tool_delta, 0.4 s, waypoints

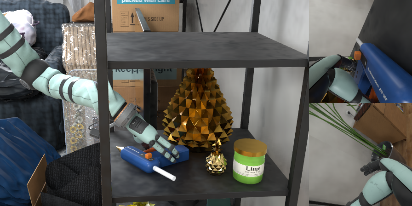R -385 210 450, 89 -7 45, 43 43 -79, 81, tips 13 -10 103, 18 89 104, 3 90 105. L 17 432 852, 47 80 36, -68 7 73, 81, tips 13 10 103, 18 -89 104, 3 -90 105. Camera 1125, 0 33 94, 100 -1 0

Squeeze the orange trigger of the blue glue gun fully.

R500500500 L501500502501501499494t500492501i500508501m500508500
